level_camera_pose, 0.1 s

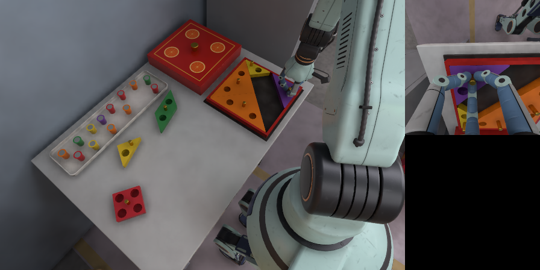R 306 696 556, 0 100 0, -93 0 -36, 6, tips 0 -11 145, 10 6 145, -10 5 145. Base. Camera 1514, -1 88 47, 100 1 0
R576674389500600500407500464006t500500500i500500500m500500500 B500500500

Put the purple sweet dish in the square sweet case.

R576674389500600500407500464000t500500499i499499499m501499499
